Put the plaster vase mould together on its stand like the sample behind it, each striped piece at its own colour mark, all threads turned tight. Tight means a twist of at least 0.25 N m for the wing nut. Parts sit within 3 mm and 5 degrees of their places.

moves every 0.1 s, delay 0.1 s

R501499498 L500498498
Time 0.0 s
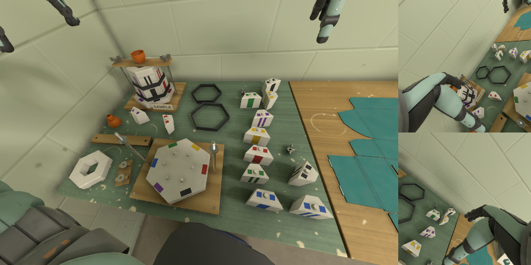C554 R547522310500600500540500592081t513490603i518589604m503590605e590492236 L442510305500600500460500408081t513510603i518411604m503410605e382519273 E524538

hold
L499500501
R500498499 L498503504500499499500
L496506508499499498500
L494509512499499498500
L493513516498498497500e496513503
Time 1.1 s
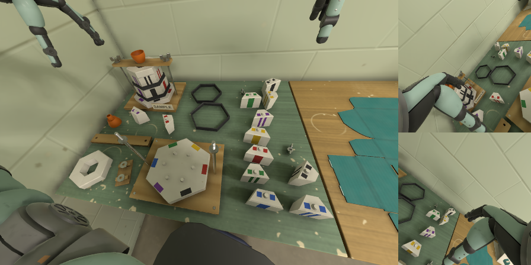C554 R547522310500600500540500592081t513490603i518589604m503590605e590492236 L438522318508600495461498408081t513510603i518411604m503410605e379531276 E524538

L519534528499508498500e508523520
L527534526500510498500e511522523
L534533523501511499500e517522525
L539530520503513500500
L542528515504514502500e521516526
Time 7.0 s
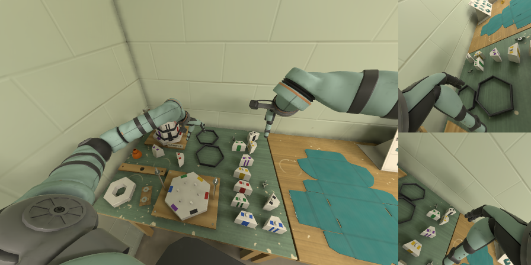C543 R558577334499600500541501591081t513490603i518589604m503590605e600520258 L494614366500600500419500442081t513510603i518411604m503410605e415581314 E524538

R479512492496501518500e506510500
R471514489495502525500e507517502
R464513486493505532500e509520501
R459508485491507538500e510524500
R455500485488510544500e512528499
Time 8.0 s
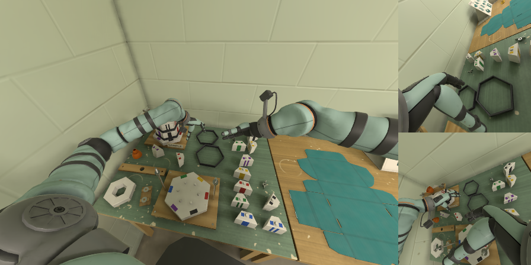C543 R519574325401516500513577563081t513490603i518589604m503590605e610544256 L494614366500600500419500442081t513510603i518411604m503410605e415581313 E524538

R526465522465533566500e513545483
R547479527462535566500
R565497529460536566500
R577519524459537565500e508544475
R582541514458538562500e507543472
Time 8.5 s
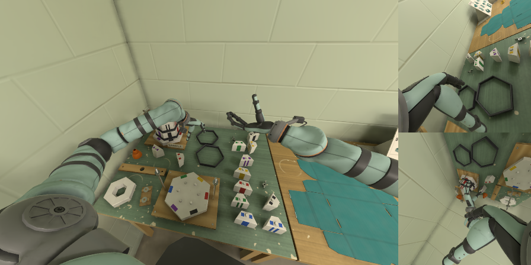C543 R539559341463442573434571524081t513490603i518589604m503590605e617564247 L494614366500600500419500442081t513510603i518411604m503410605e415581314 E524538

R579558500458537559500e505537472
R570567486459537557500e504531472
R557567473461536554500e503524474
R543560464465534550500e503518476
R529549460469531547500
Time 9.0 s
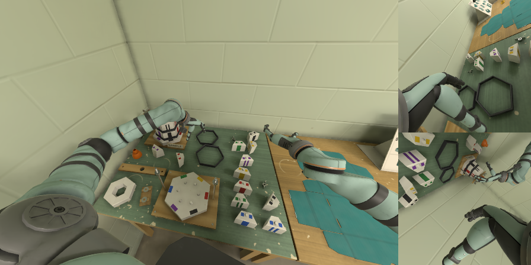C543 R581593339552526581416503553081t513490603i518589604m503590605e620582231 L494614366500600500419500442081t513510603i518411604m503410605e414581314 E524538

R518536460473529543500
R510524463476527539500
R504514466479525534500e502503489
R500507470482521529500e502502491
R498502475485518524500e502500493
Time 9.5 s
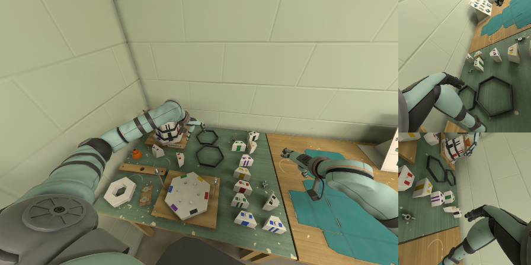C543 R590614317532591526462488592081t513490603i518589604m503590605e621587221 L494614366500600500419500442081t513510603i518411604m503410605e414581314 E524538

R497499479488515519500e502500494
R497497484491511515500e501500496
R498498489493508510500e501500498
R499498493496504505500e500499499
hold
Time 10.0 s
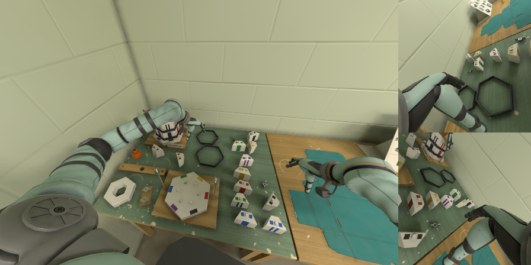C543 R587615306502600501489499599081t513490603i518589604m503590605e622587218 L494614366500600500419500442081t513510603i518411604m503410605e414581314 E524538

hold
R500499499500500500500
hold
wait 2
R499497498
hold
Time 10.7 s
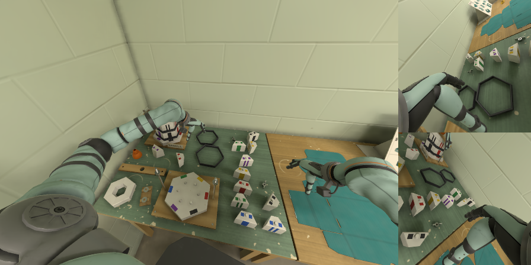C543 R587615305500600500490500600081t513490603i518589604m503590605e622587218 L494614366500600500419500442081t513510603i518411604m503410605e415582314 E524538

hold
R500498499
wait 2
B499500497
B497502487
B495504474
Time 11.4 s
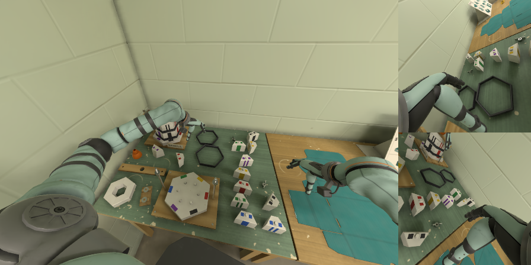C543 R587615305500600500490500600081t513490603i518589604m503590605e623586217 L494614366500600500419500442081t513510603i518411604m503410605e415582314 E524538

L499498498 B493506460
B490508449
B488510440
B487511433
B487512429
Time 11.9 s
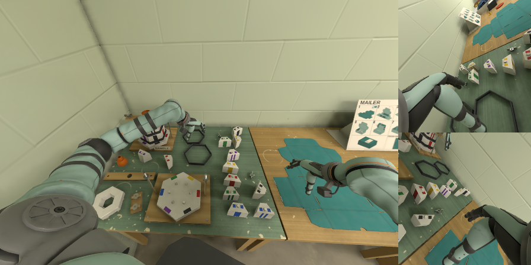C543 R587615305500600500490500600081t513490603i518589604m503590605e622586217 L494614366500600500419500442081t513510603i518411604m503410605e414582314 E524538

B487512428
B487511430
B488510435
B489509442
B490508451
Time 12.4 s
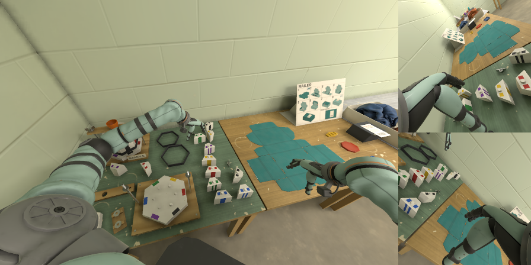C542 R587615305500600500490500600081t513490603i518589604m503590605e623586218 L495614367500600500419500442081t513510603i518411604m503410605e415582314 E524538

B493506463
B496504476
B498502490
hold
hold
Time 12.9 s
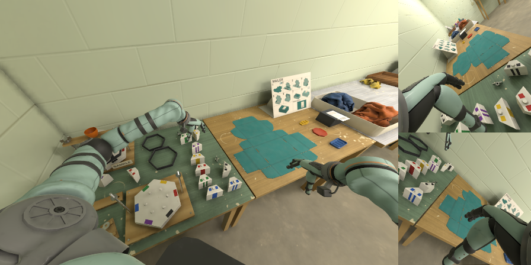C542 R587615305500600500490500600081t513490603i518589604m503590605e623587218 L495615367500600500419500442081t513510603i518411604m503410605e415582314 E524538

hold
hold
L488503496501499499500t500498501i500502501m500502500
L475510495502498498500t500493501i500507501m500508500
L461517493503497496500t500489501i500511501m500512500
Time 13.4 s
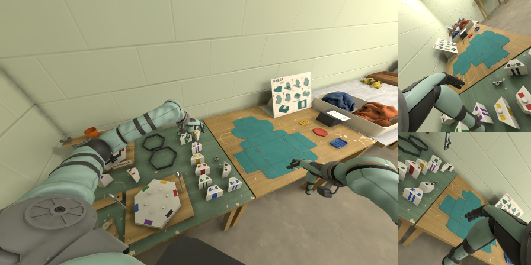C543 R587615305500600500490500600081t513490603i518589604m503590605e622586217 L492615366500600500419500441081t513510603i518411604m503411605e412582313 E524538

L450522491504496495500t500487500i500512500m500512500
L444524489505495494500t500488500i500511500m500512500
L443525489505494493500t500488500i500511500m500512500
L444526489506494494500t500487500i500512500m500512500e468505455
L444527489506494494500t500487500i500511500m500512500e474506455
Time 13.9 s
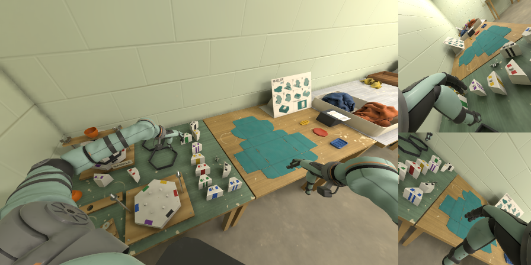C542 R587614305500600500490500600081t513490603i518589604m503590605e623586218 L466628362511599509425514435050t513492605i518429606m504429605e391584293 E524538

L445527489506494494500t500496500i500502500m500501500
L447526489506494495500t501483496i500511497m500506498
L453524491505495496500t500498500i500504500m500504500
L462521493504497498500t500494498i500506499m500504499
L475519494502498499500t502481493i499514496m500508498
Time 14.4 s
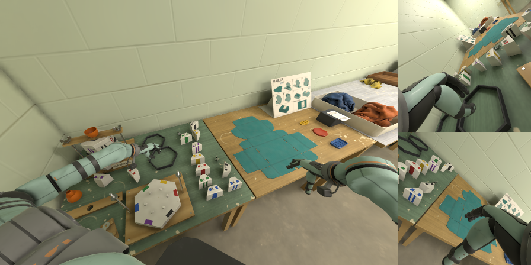C542 R587614305500600500490500600081t513490603i518589604m503590605e623586218 L437642358520596521435529430020t513475603i518443604m504441604e381587271 E524538

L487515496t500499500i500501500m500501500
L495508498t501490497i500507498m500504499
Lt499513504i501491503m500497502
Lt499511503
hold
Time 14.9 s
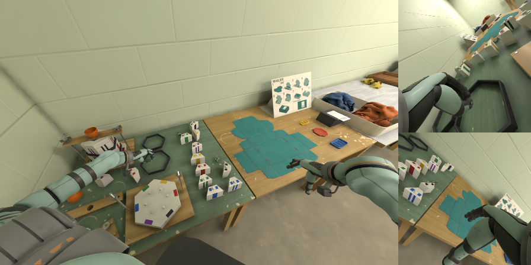C542 R587614305500600500490500600081t513490603i518589604m503590605e623586218 L429649357521595523436531429008t514468602i518450604m504445604e382592266 E524538

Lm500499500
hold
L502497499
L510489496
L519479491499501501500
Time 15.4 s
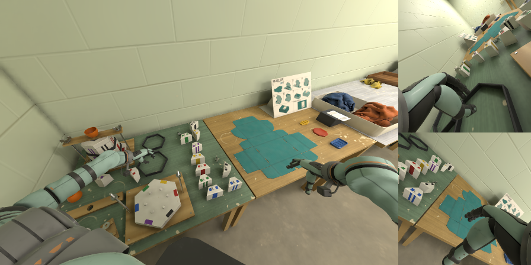C542 R587614305500600500490500600081t513490603i518589604m503590605e623586218 L430649357521595523436531429024t513479604i518442606m504442605e382592266 E524538

L531469487497503503500e489470512
L541460485496504504500e494474515
L546456484496504504500
L547455484495504504500
L547455483494505504500
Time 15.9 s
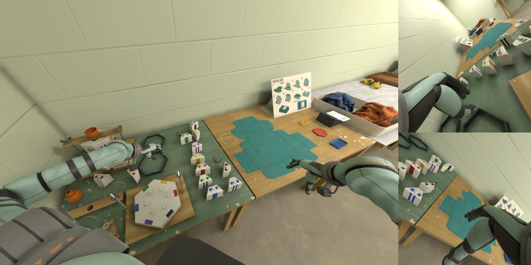C542 R588615306500600500490500600081t513490603i518589604m503590605e623587218 L448632350516597517431523431024t513479604i518442606m504442605e378580273 E524538

L546455483495505504500
L546455483495505505500
L547455484494505505500
L546455484495505504500
L545456483495505504500e533491544
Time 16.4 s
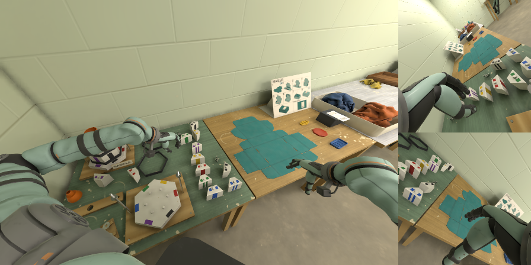C542 R587615305500600500490500600081t513490603i518589604m503590605e623587218 L473608341507600507424510436024t513479604i518442606m504442605e385569292 E524538

L541460484496504504500
L534466487497503503500
L525475490498503501500
L517482492499502500500
L508490495
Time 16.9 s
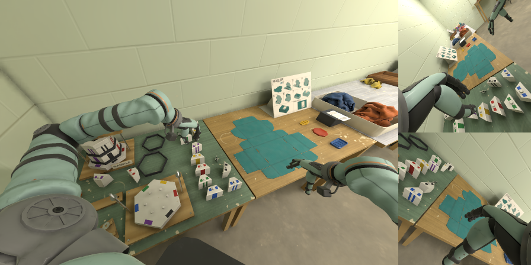C542 R587615305500600500490500600081t513490603i518589604m503590605e622587218 L492589333500600501419501441024t513479604i518442606m504442605e401563311 E524538

L502496498
hold
L500498500500500500500
hold
L500499499
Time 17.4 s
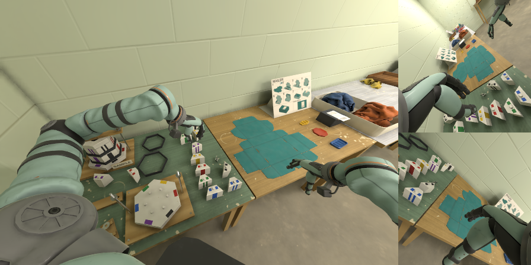C542 R587615305500600500490500600081t513490603i518589604m503590605e623587218 L495587332500600500419500442024t513479604i518442606m504442605e404562313 E524538

hold
hold
hold
L499499499
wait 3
B499496507
B496488521
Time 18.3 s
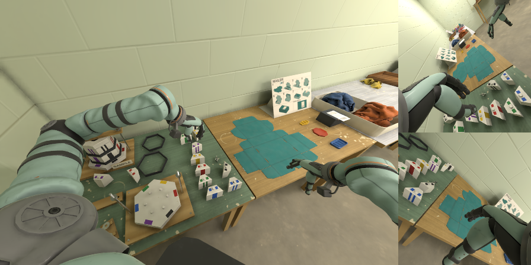C542 R587615305500600500490500600081t513490603i518589604m503590605e623587218 L495587332500600500419500442024t513479604i518442606m504442605e404562313 E524538

B494479535
B493472547
B491466558
B490461566
B490459570
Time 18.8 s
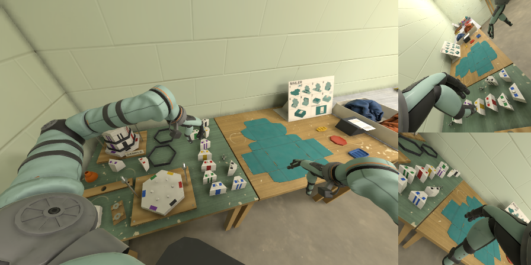C543 R588614305500600500490500600081t513490603i518589604m503590605e623586217 L495587332500600500419500442024t513479604i518442606m504442605e405562313 E524538

B490459570
B490460568
B491463563
B492468555
B493475543
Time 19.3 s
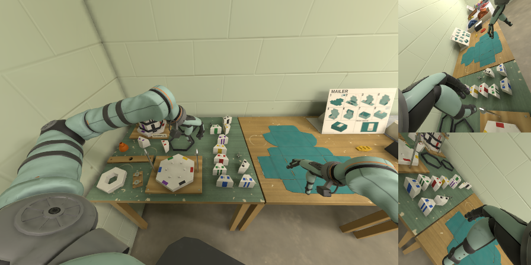C542 R587615306500600500490500600081t513490603i518589604m503590605e622587218 L495587333500600500419500442024t513479604i518442606m504442605e404562314 E524538

B495482530
B497490517
hold
hold
L497499500
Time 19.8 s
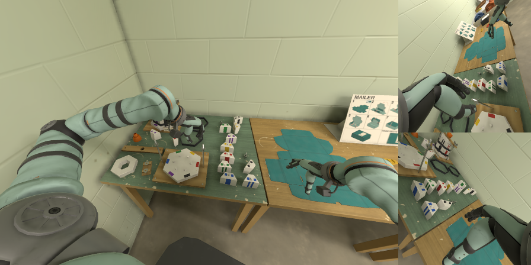C542 R587615306500600500490500600081t513490603i518589604m503590605e622587219 L494587333500600500419500442024t513479604i518442606m504442605e403562314 E524538

hold
hold
hold
hold
hold
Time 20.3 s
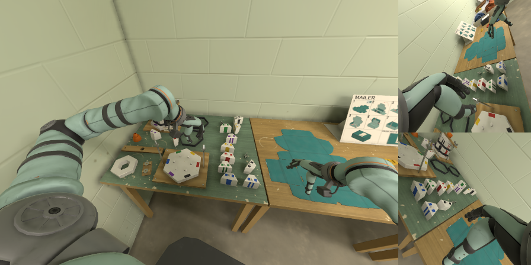C542 R587615305500600500490500600081t513490603i518589604m503590605e623587218 L495587332500600500419500442024t513479604i518442606m504442605e404562313 E524538

hold
L496506510500497499500
L494515523501494498500
L491524535503491497500
L489531545504488496500
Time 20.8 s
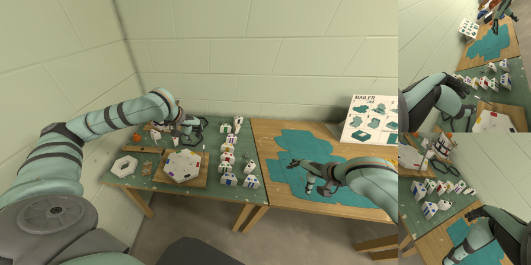C542 R587615305500600500490500600081t513490603i518589604m503590605e623587218 L493591338501600501422502438024t513479604i518442606m504442605e403565312 E524538

L488534550505485496500
L487535551506483496500
L487535550507482495500
L488535550508482496500
L489537550508482497500
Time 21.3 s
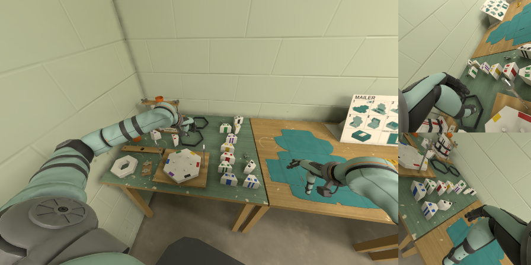C542 R587615305500600500490500600081t513490603i518589604m503590605e623587218 L488609365508599510443513419024t513479604i518442606m504442605e405579309 E524538

L489538548508482497500
L490543543508482497500
L492547536507484498500
L495547523506487499500
L497543511505490499500
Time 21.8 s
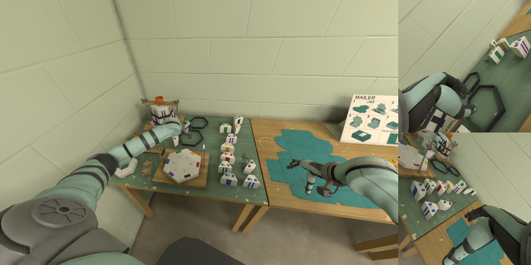C542 R587615305500600500490500600081t513490603i518589604m503590605e623586218 L482633391508597525472526407024t513479604i518442606m504442605e418595308 E524538

L499533503504494499500
L500523500
L500512499
hold
hold
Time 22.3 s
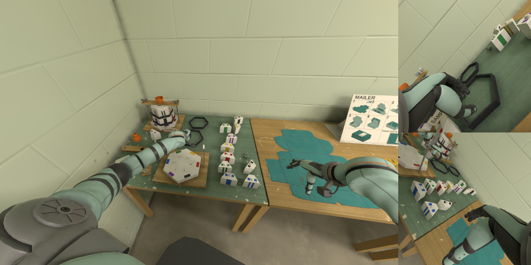C542 R587615305500600500490500600081t513490603i518589604m503590605e623586218 L481649395507595530482531407024t513479604i518442606m504442605e425603304 E524538

hold
L497506498
L494513498
L496514499
L498511499
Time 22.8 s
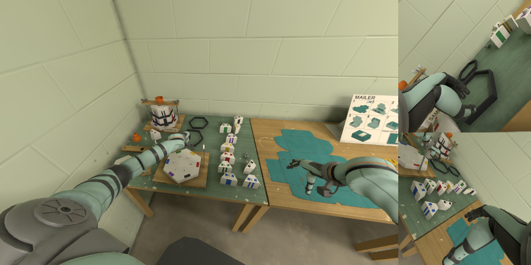C542 R587615305500600500490500600081t513490603i518589604m503590605e623587218 L480654395506595530482531407024t513479604i518442606m504442605e425604304 E524538

L499506499
hold
hold
hold
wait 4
L500502499t500494500i500506500m500505500
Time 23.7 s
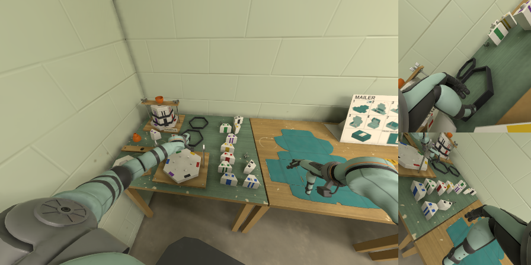C542 R587615305500600500490500600081t513490603i518589604m503590605e623587218 L480657395506595530482531407024t513479604i518442606m504442605e427605303 E524538

L500507499
L500509499i500507499m500505500
L500507499500500501500t500496500i500507499m500505500
L499503499t500496500i500506500m500505500
Lt500496500m500505500
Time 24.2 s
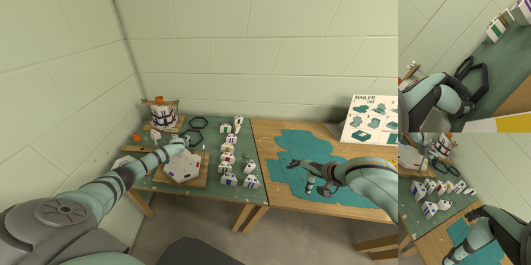C542 R587615305500600500490500600081t513490603i518589604m503590605e623586218 L480661395506595530481531407009t513472604i518451605m504449605e429607303 E524538

Lt500496500i500505500m500505500
Lt500495500i500505500m500505500
Lt500501500i500501500m500505500
Lt500494498i499505498m500501499
Lt501488495i499508496m500502497
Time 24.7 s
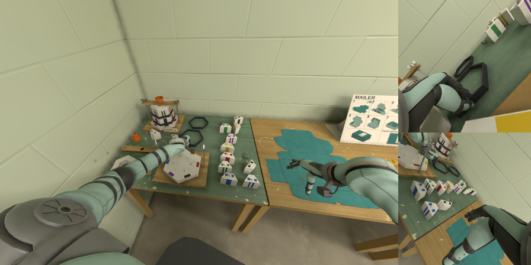C542 R587615305500600500490500600081t513490603i518589604m503590605e623587218 L480661395506595530481531407003t513471605i518455606m503455606e429607303 E524538

Lt502482493i499509495m500503497
Li499508496
Lt502484494
Lt502486495
L500496499
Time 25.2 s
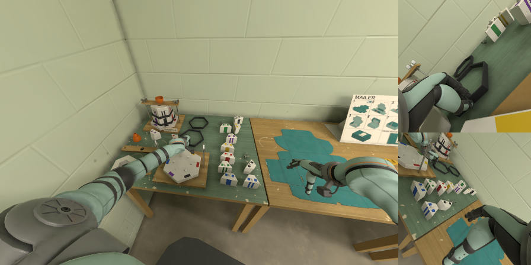C542 R587615305500600500490500600081t513490603i518589604m503590605e623586217 L480661394506595530481531407001t512468604i518456606m503454605e429607303 E524538

L500485499
L500472499501498500500
L500457499500496500500e490491505
L500446499500494500500e491488507
L500441499500492500500e496489508
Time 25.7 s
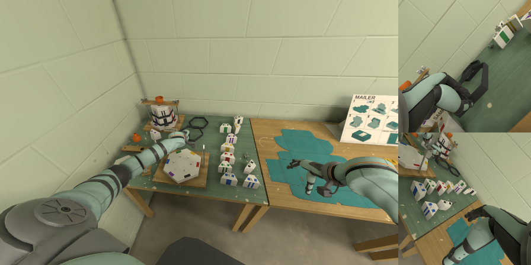C543 R587615305500600500490500600081t513490603i518589604m503590605e623586217 L480647394504595530485531406001t512468604i518455606m503454605e425604303 E524538

L500439497500491500500e500491508
L501441487500491500500e502496505
L502448476500490500500e504502500
L502468460500489500500e506514490
L502489447500489500500e507525478
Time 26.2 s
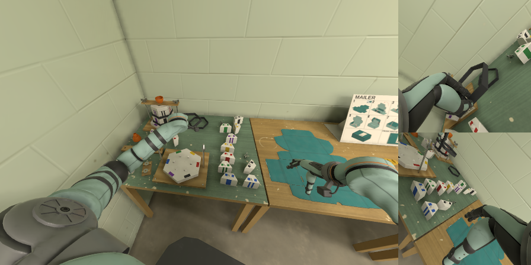C543 R587615305500600500490500600081t513490603i518589604m503590605e623586217 L480617387500595531502531405001t512468604i518455606m503454605e424601306 E524538

L501504442500489501500e510532470
L501514441500488501500e512533465
L502520442500489500500
L502522443500490500500
L502527446499490501500
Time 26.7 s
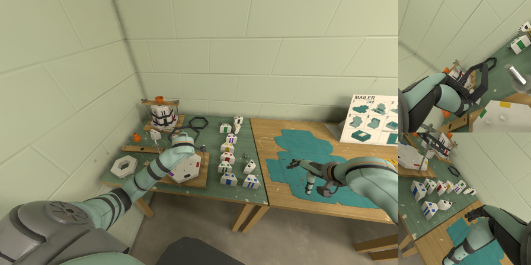C542 R587615305500600500490500600081t513490603i518589604m503590605e623587218 L480623356494595531521531407001t512468604i518455606m503454605e428618289 E524538

L502531452499491501500e506518461
L501534466500493500500e499510472
L500535480500494500500e497505481
L500528490e497502491
L500519496
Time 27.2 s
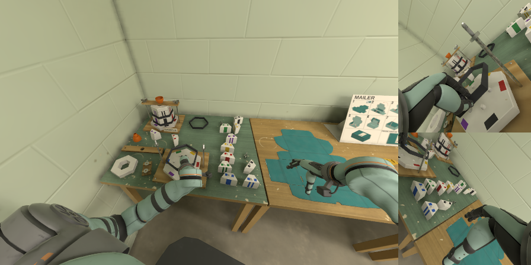C542 R587615306500600500490500600081t513490603i518589604m503590605e622587218 L481641337489595529534531411001t512468604i518455606m503454605e429626271 E524538

L499511499
L499504499
L499500499500499500500
hold
L500498499500500500500
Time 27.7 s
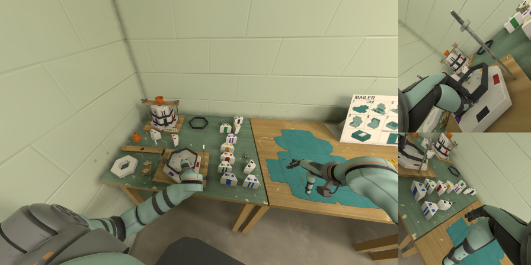C542 R587615305500600500490500600081t513490603i518589604m503590605e622587218 L481645337488595529535531411001t512468604i518455606m503454605e428626269 E524538

Li499511495
L499499499
L500504499503499502500
L500509498505497505500
L500509498504497504500
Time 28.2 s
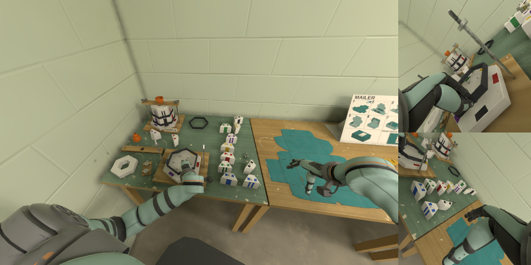C542 R587615305500600500490500600081t513490603i518589604m503590605e623587218 L481647337486594531535534413001t512468604i517455605m503454605e429626269 E524538

L500507499
L499506499
L499505499
L499502500
hold
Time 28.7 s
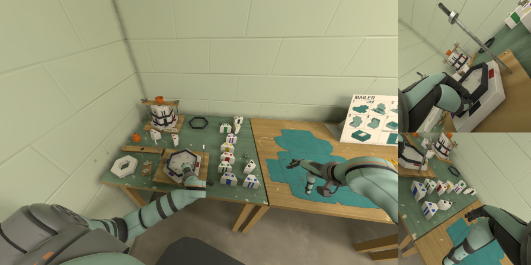C542 R587615305500600500490500600081t513490603i518589604m503590605e622587218 L481651337483593533536537414001t512468604i517455605m503454605e430627268 E524538

L499499499
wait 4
L499500500
hold
hold
R496506502500505505500t500502501i500498501m500497500 Lt502490497i500508497
R492515505500510511500t500508501i500492501m500492500 L499499499t501497499i500503499m500501499
R491522506500516518500t500511501i500489501m500488500 Lt500501500i500499500m500499500
